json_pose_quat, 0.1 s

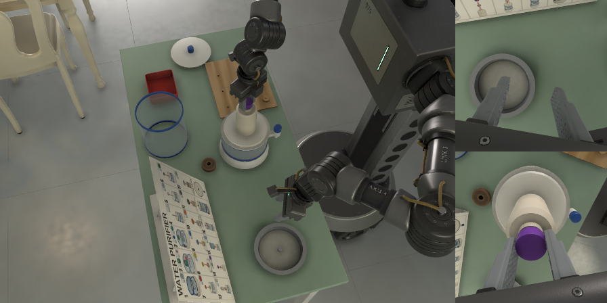R 499 10 1002, 0 0 -100, -86 -52 0, 33. L 497 348 942, 32 -13 -94, -38 -92 0, 50. Camera 750 748 2077, -12 -47 -87, -97 25 0
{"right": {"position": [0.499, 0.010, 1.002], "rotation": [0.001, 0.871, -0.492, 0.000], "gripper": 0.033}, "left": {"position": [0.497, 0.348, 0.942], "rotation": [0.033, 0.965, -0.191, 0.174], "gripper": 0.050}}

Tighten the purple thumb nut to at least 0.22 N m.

{"right": {"position": [0.499, 0.010, 0.999], "rotation": [0.001, 0.717, -0.697, 0.000], "gripper": 0.020}}
